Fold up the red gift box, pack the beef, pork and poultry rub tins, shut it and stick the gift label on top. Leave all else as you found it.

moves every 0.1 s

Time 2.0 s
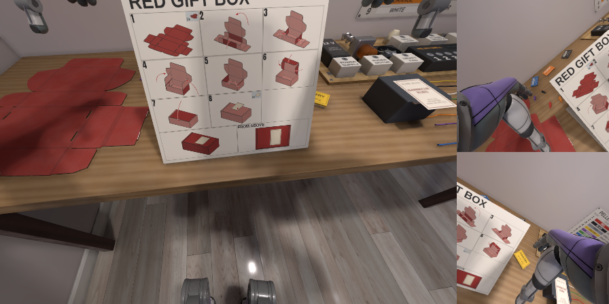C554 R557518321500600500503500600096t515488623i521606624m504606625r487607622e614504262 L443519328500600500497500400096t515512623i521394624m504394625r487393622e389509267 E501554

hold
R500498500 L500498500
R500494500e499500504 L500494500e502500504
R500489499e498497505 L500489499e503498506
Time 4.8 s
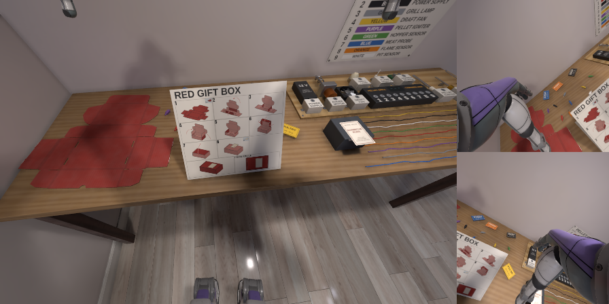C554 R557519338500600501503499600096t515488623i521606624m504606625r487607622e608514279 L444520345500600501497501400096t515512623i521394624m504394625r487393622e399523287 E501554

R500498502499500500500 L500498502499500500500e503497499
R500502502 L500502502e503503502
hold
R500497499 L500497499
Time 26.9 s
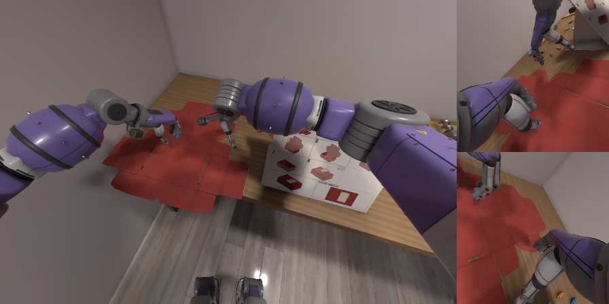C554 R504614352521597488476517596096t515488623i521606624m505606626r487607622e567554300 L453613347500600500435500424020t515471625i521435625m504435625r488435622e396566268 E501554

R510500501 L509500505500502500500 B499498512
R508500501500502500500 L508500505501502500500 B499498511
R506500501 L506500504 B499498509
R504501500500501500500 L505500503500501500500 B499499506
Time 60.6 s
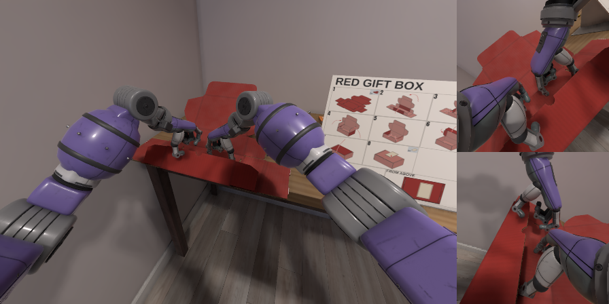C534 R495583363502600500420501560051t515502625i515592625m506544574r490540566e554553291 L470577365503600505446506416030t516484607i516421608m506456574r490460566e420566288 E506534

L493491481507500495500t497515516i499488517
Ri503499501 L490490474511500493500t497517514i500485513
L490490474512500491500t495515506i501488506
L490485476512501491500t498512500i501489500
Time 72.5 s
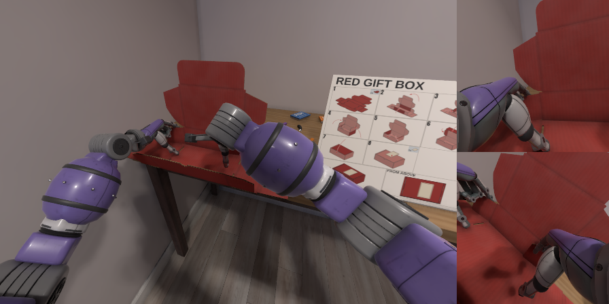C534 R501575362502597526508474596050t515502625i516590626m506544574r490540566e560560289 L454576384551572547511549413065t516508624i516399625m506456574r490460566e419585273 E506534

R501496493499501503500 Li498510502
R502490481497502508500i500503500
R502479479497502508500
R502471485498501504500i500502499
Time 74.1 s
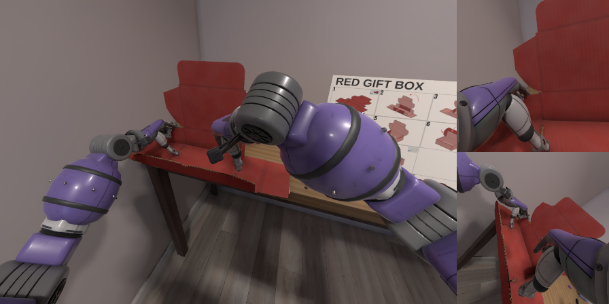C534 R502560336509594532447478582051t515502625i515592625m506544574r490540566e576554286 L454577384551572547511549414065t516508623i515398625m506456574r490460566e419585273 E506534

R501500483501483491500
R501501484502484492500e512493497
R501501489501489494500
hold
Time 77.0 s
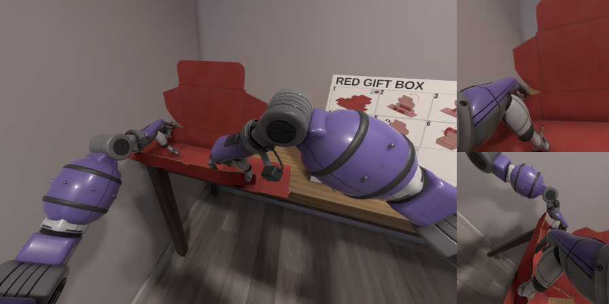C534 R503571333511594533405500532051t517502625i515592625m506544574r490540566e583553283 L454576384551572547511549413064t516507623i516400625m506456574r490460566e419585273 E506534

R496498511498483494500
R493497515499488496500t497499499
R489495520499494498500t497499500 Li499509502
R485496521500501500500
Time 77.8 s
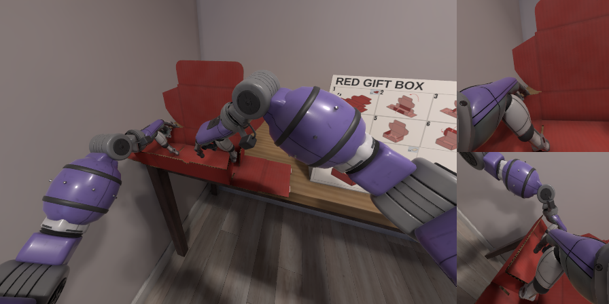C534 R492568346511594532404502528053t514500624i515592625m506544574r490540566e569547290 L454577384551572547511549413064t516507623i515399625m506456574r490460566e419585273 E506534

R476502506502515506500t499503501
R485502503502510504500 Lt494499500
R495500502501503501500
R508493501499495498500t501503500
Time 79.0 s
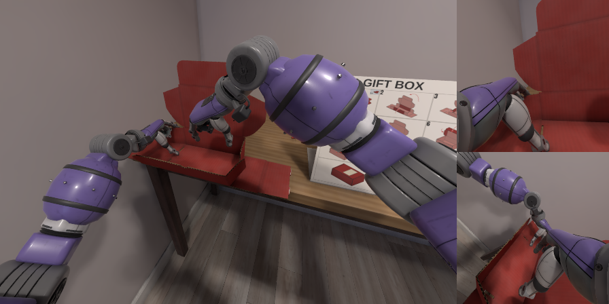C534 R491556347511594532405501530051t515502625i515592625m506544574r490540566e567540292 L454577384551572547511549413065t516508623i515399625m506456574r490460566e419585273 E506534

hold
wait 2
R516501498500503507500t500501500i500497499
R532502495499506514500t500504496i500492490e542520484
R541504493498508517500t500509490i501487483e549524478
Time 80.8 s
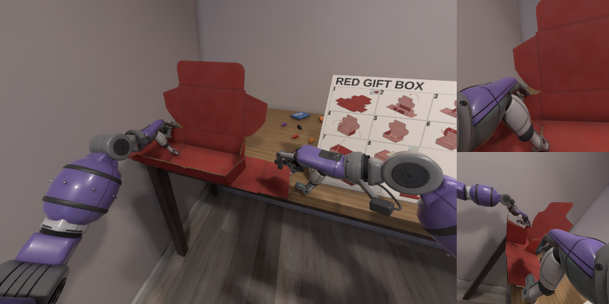C534 R540578332461586532433449555031t516515607i516579607m506543574r490540566e613568244 L454577384551572547511549413064t515507623i515399625m506456574r490460566e419585273 E506534

R496538502e495514494
R483524507
R476509509
R480493508 Lt496500500
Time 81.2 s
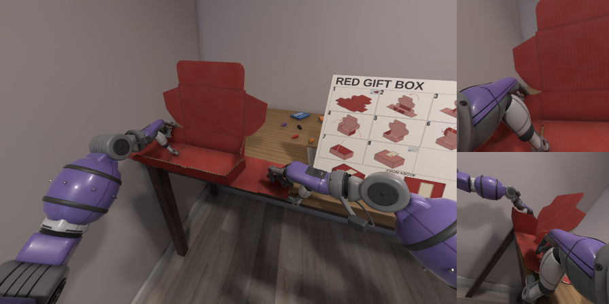C534 R535589334461586532433450555031t516515607i516579607m506543574r490540566e609573245 L454577384551572547511549413064t516507623i515399625m506456574r490460566e419585273 E506534

R490483505499500499500
R495474506499500499500
R496469509499500498500
R493466512498500498500
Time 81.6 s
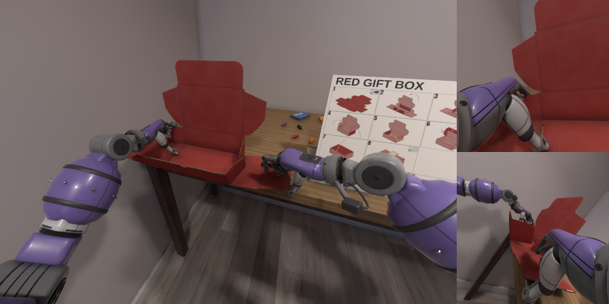C534 R532579336463587531432451555031t516515607i516579607m506543574r490540566e608570252 L454577384551572547511549413064t516507623i515399625m506456574r490460566e419585273 E506534

R490465514498500498500t500501500
R486465516498500498500
R482468517498500498500
R477471516497500497500
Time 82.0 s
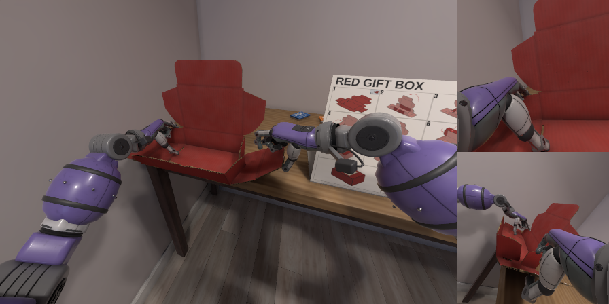C534 R526564342465589528431455557031t516515607i516579607m506543574r490540566e602564264 L454577384551572547511548413064t516507623i515399624m506456574r490460566e419585273 E506534

R473475515497500496500
R469480515495500494500t500501499
R467484515494501492500
R464488515492501490500 Li501510503
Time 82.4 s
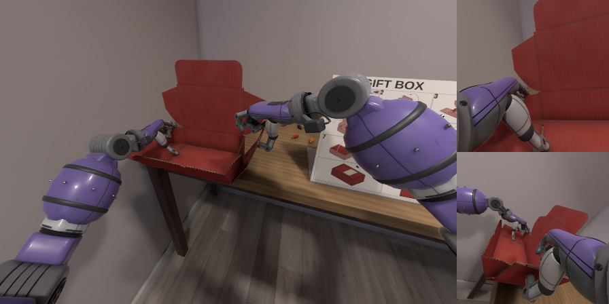C534 R514555348473594522428465560030t516516607i516579607m506543574r490540566e590555278 L454577384551572547511548413064t516507623i515399625m506456574r490460566e419585273 E506534

R466493514493500490500 Lt495500500
R488499505498500497500
R515504495504500504500e520509487 Li500511502
R538508488507500509500t500499500 Lt494500499i499511502
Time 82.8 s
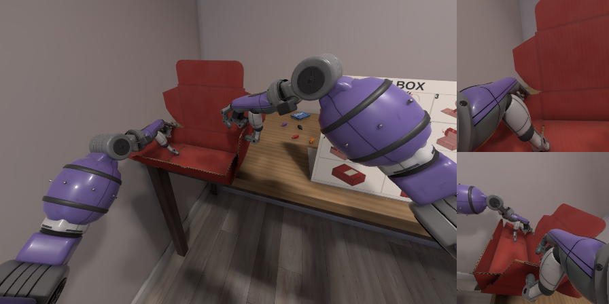C534 R509554349478596518426471561030t516516607i516579607m506544574r490540566e586551283 L454577384551572547511549413064t517507623i516398625m506456574r490460566e419585273 E506534

R546510484507500509500 Lt494500499
R550512482506500508500
R545511484505500507500
R529508490 Li499509502
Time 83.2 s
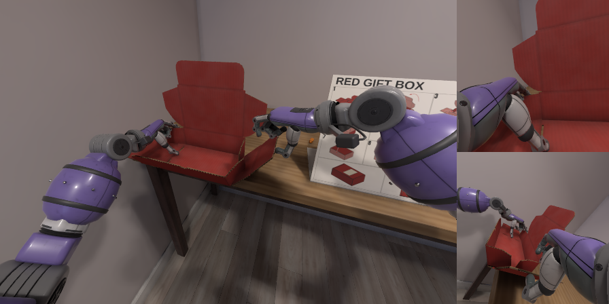C534 R528558342467590528430457557031t516516607i516579607m506544574r490540566e603560266 L454577383551572547511548413063t516507623i516400625m506456574r490460566e419585273 E506534

hold
R500501501 Lt496501500i499509502
hold
R501501502500500500500
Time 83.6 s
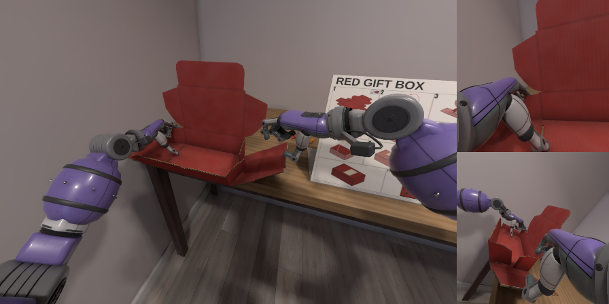C534 R531558341466590528431456557031t516516607i516579607m506544574r490540566e604561264 L454577384551572547511549413063t516507623i516400625m506456574r490460566e419585273 E506534

R500501502
Ri500500501
Rt501498505i499503507
Rt502491513i498512515
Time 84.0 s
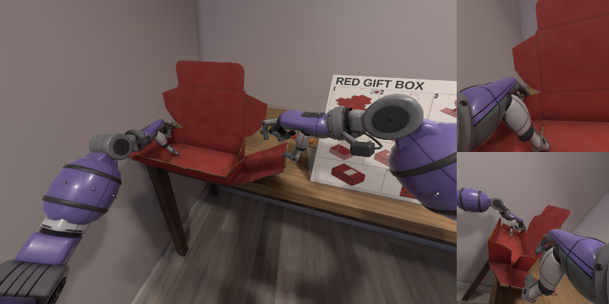C534 R531558341466590528431456557033t516514610i515581612m506544574r490540566e604561264 L454577384551572547511549413063t516507623i516400625m506456574r490460566e419585273 E506534

Rt499481516i499521515
Rt499477511i501519509
Rt498482503 Li498509502
Rt499492499i501505499
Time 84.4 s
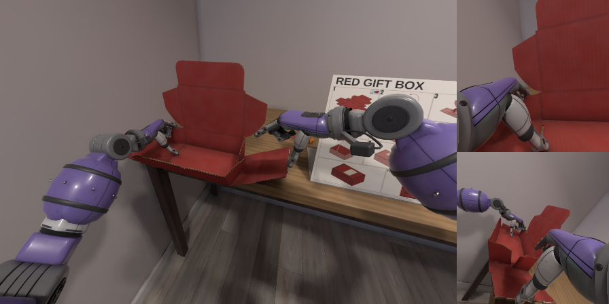C534 R531558341466590528431456557068t516490624i515603625m506544574r490540566e604561264 L454577384551572547511549413064t516507623i515400625m506456574r490460566e419585273 E506534

Rt499496499
hold
hold
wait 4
Li500509502
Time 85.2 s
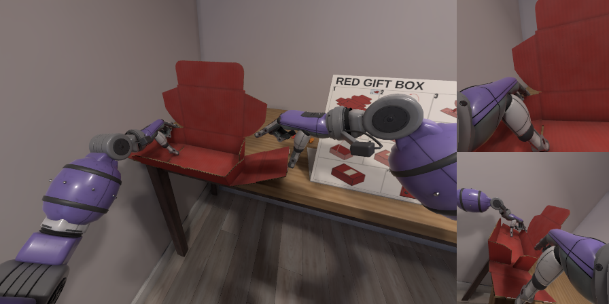C534 R531558341466590528431456557070t515487623i515602625m506544574r490540566e604561264 L454577384551572547511549413064t516507623i515400625m506456574r490460566e419585273 E506534

hold
hold
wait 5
Li499509502
hold
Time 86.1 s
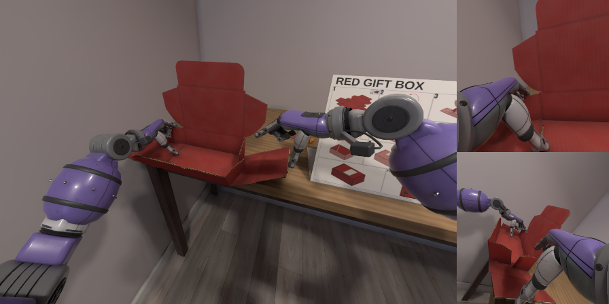C534 R531558341466590528431456557070t515487623i515602625m506544574r490540566e604561264 L454577384551572547511549413064t516507623i516400625m506456574r490460566e419585273 E506534

hold
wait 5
Li498509501
Lt496501499
hold
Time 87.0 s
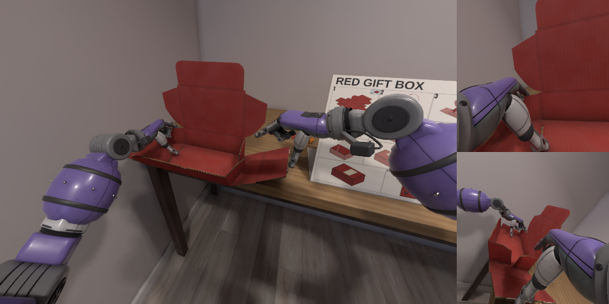C534 R531558341466590528431456557070t515487623i515602625m506544574r490540566e604561264 L454577383551572547511548413062t516507623i515402625m506456574r490460566e419585273 E506534

hold
Li499507502
R509501496500500501500t501505501i500495500
R527501487501500502500t501510501i500490500 L502511502i500508502
R541502479502500503500t500509501 L502511503
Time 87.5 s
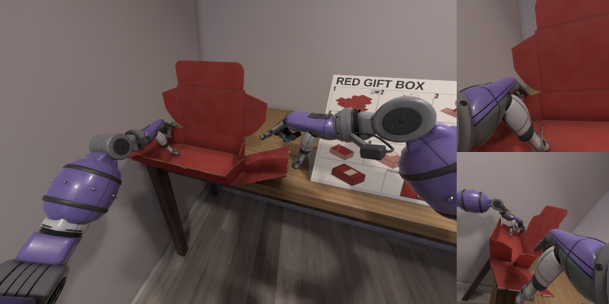C534 R536558339465589529431455557062t516493624i515596627m506544574r490540566e608561259 L454577384551572547511548413064t516507622i515400625m506456574r490460566e419585273 E506534

R547502476502500503500t500506501i500496499 L502512503t496500500
R540507479502500502500t500506500 L503512503
R526518486501500502500t500508501i500495501r500500499e515498467 L503512504
R511529494t499500500i499500500r500500499
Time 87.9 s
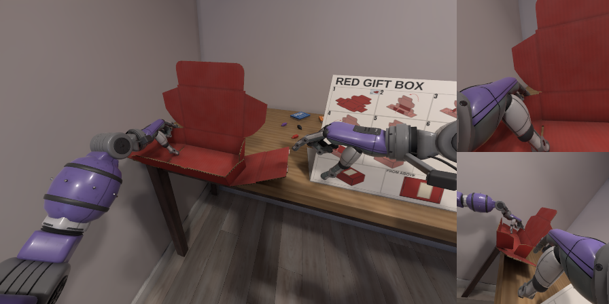C534 R552562330462587532433450555051t516502625i515591626m506544574r490540566e617560242 L454577384551573546510548413064t516508622i515402626m506456574r490460566e419584274 E506534

R499535500t500501500i500499500
R493531503500500500500t500509500i500492500m500500498r500500499 Li500506501
R495517503t500499500i500501500m500500501r500500501
Rt500498499m500500501r500500501
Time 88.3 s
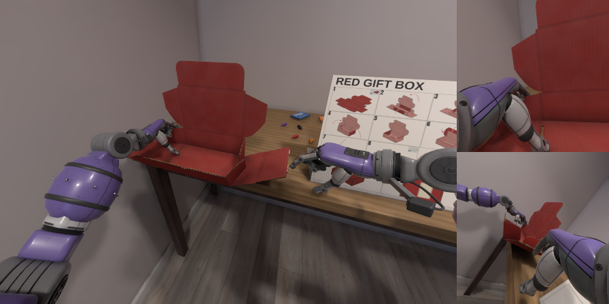C534 R551573330461586532434450555043t515507625i515585626m506544573r490540565e617564239 L454577384551573546510548413063t516508622i515403626m506456574r490460566e419584274 E506534

Rt500495499m500500501
hold
hold
hold
R487497506 Lt495499500
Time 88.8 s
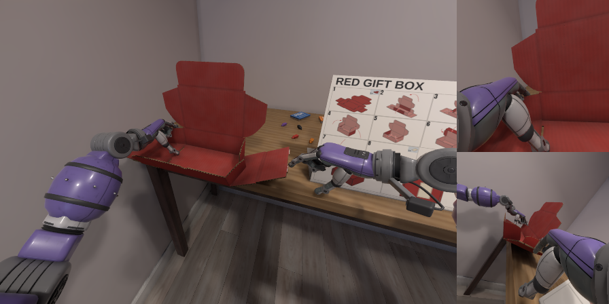C534 R551573330461586532434450555051t515502624i515591626m506544574r490540566e617564239 L454577384551573546510548413063t516508622i515403626m506456574r490460566e419584274 E506534

R475492510
R470486512501500501500
R472481511
R473478511501500501500
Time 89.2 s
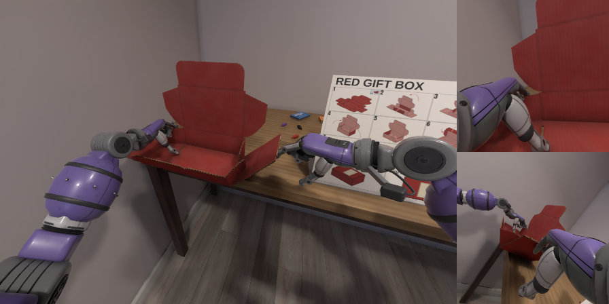C534 R540567334461586533434449555051t515502624i515591626m506544574r490540566e612566249 L454577384551573546510547413063t516508623i515403626m506456574r490460566e419584274 E506534

R473479511501500501500i501501499
R473483509501502502500
R470488506501505501500i500502499
R468493503500508500500
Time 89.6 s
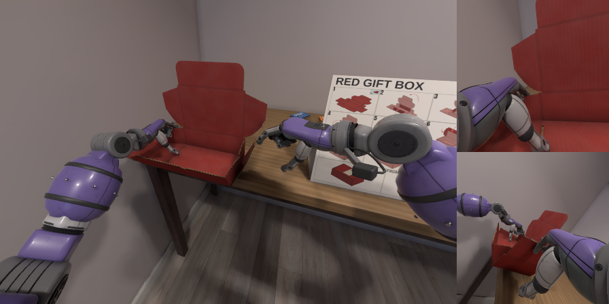C534 R528559337461585535437447557051t515502624i515591625m506544574r490540566e606566258 L454577384551573546511547413063t516508623i515403626m506456574r490460566e419584274 E506534

R468497501500510500500
R467500501500511500500
R468500501500511501500
R470503499500511504500
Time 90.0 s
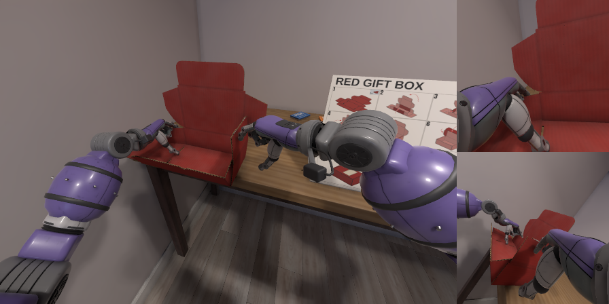C534 R514558338466585541446447566051t515502624i515592625m506544574r490540566e597569266 L454577384551573546510547413063t516508623i515403626m506456574r490460566e419584274 E506534

R475505497499511508500
R482509494499510512500i501502501
R490511493498508515500 Lt495499500
R494512492498507516500i502501501
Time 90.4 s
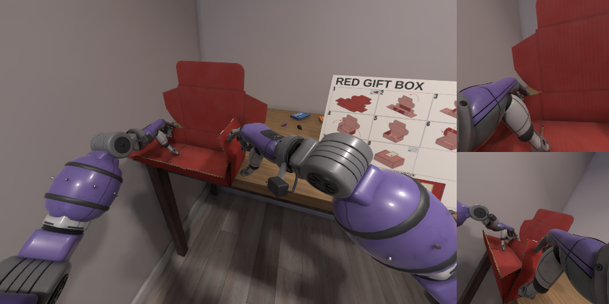C534 R507560335459579545466441573052t515502624i514594625m506544574r490540566e589579265 L454577384551573546510547413063t516508623i516403626m506456574r490460566e419584275 E506534

R494513492498508517500
R494513493499509516500i502497500e485531476
R494512495500509515500i502496500
R493510497502511513500i502495500
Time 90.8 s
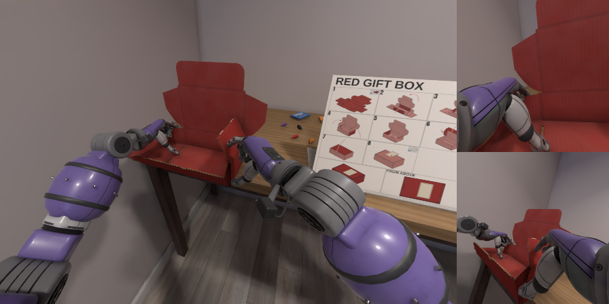C534 R504564332447568551491436576053t515502624i515595625m506544574r490540566e582592255 L454577384551573546510547413063t516508623i516403626m506456574r490460566e419584275 E506534

R492508500503513511500i501495501
R491507503504515509500i501495501
R492506506504515508500i500495501
R495504513502512505500e471510495
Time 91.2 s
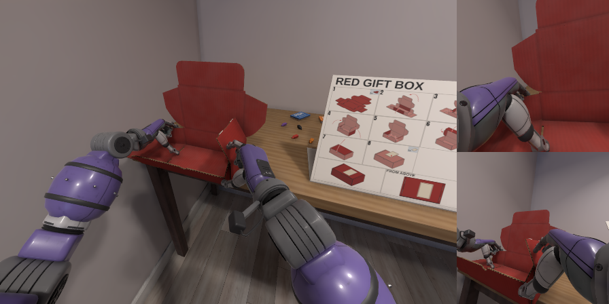C534 R501565333449556566517432571051t515502624i516591626m506544574r490540566e565604246 L454577385551573546510547413063t516508623i516403626m506456574r490460566e419584275 E506534

R498503520500507502500e488499509
R499502523497498498500i500498500
R498502522494491494500i500499500
R498503517492487491500t500502501
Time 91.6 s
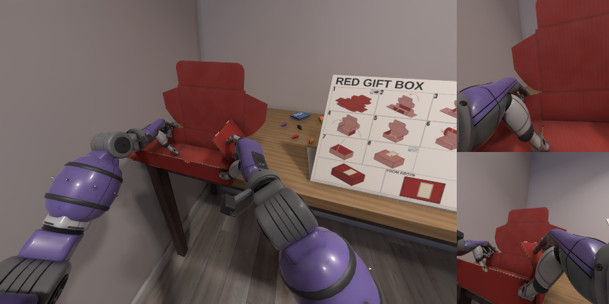C534 R500564340450558564516433573051t515500624i515589626m506544574r490540566e565600253 L454577385551573546511548413063t516508623i515403626m506456574r490460566e419584275 E506534

R496504512491485490500i500501500
R494506509491486489500t499503501
R494506508490487488500i500501500 Li500506501
R495507507488491487500i500501500
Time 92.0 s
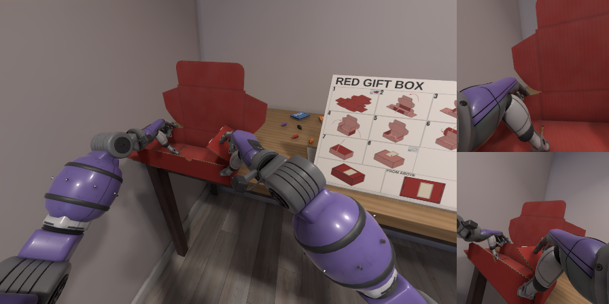C534 R498565343449572547492442581052t516501625i515590625m506544574r490540566e574589264 L454577385551573546511548413063t516508623i515403626m506456574r490460566e419584275 E506534

R496508507487494486500t498503500
R497509507486497486500t498503500i501501500
R497508507487498486500i501501500e495474524
R499507505491499491500
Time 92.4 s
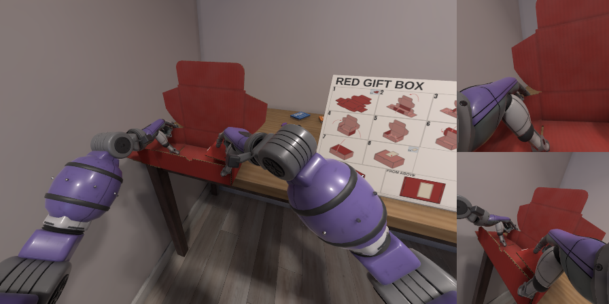C534 R497568344462587530479460589051t516502625i515591625m506544574r490540566e573579275 L455577385551573546511548413062t516508623i515404626m506456574r490460566e419584275 E506534

R500505503496498495500i500501500
R502505499498493495500t497503499
R502504495499487493500
R503503493500484492500
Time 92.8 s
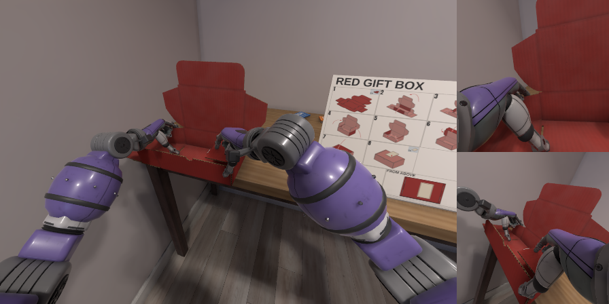C534 R497569343467591524468465588051t515504624i515595625m506544574r490540566e575575277 L455577384551573546511547413062t516508623i515404626m506456574r490460566e419584274 E506534

R502503493501483493500i501497501
R502503494501482494500t499499500i501496501
R502502495502482494500t501498501i501495501 Lt494499500
R502502495502483495500i500494501
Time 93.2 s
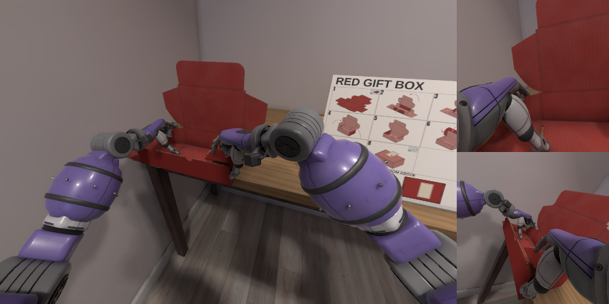C534 R498569339471594519444467576051t513503624i515595625m506544574r490540566e580571277 L454577384551573546511547413062t516508623i515404626m506456574r490460566e419584274 E506534

R502502496502483495500i500494501
R503502500501483495500t501499500i500494501
R503502505500486495500
R505502512497495496500i501495500
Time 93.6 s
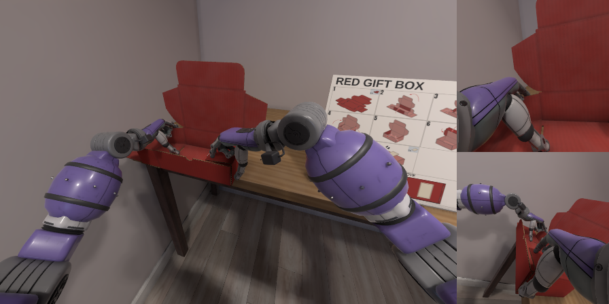C534 R499570339473595515425470559051t515502625i515592626m506544574r490540566e581568278 L454577384551573546511547413062t516507623i515404626m506456574r490460566e419584275 E506534

R507503518494505498500
R506503520494512498500
R505504517495516497500
R503504513495518496500i499500500
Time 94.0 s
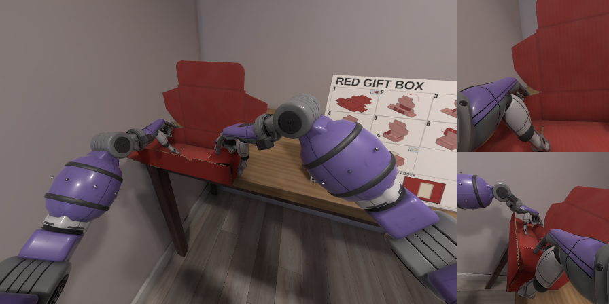C534 R502570345478597511433477571050t515502624i516589626m506544574r490540566e579565281 L455577384551573546511547413062t516507623i515404626m506456574r490460566e419584275 E506534

R502504511496518496500
R501504511496518496500i498501500
R501504511497517496500
R500504507498511497500i498501500
